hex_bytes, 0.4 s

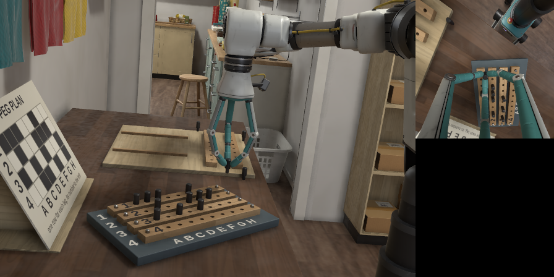R 78 351 1079, 1 100 0, 9 0 -100, 9, tips 0 -10 200, 10 6 200, -9 6 199. Base. Camera 453, 2 27 96, 100 -9 0

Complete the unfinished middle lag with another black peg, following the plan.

7FEA848B7800800800FFF800800800800800800800800800800800800
